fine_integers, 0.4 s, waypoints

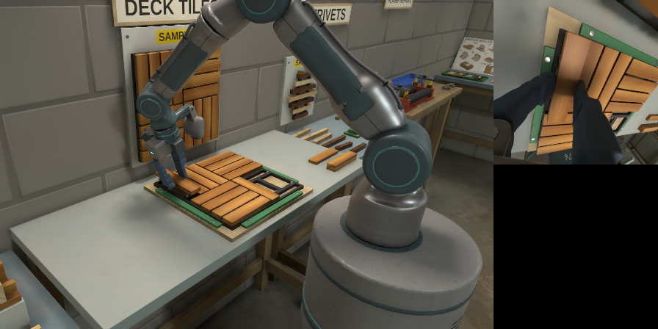R 578 106 66, 0 -31 -95, 1 -95 31, 34. Base. Camera -194 740 582, 58 -69 -43, -75 -66 5
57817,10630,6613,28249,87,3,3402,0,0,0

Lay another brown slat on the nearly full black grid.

58100,10862,5013,28242,-14,-154,2819,-8,-2,-1
